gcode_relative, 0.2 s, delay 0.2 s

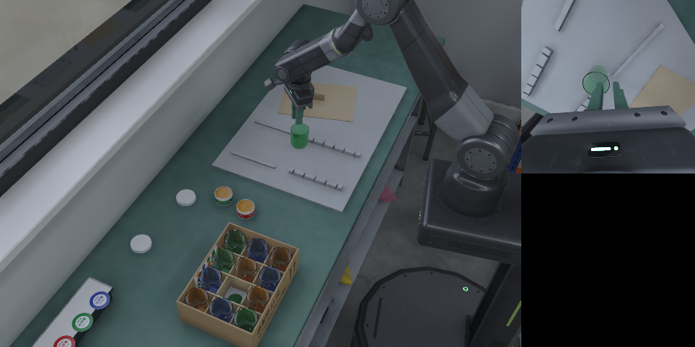R 570 -207 916, 0 0 -100, 58 -81 0, 18. Base. Camera 292 1100 2066, 20 -66 -72, -96 -28 -1

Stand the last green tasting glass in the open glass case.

G91 G1 X0.1 Y0.6 Z-6.7
